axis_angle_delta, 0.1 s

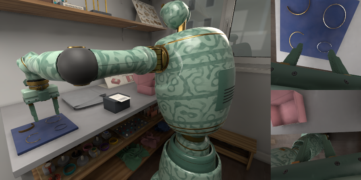R 374 -382 188, 14 41 -90, 26 -89 -36, 30. L 312 632 85, 1 -1 -100, 18 -98 1, 65. Base. Camera -297 627 338, 76 -58 -30, -61 -79 -2

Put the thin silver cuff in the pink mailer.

right position: 0.0 0.0 0.0
left position: -0.5 -1.1 -2.1; rotation: 0.00 0.04 -1.00 0.5; gripper: 2.5
base: 0.0 0.0 0.0
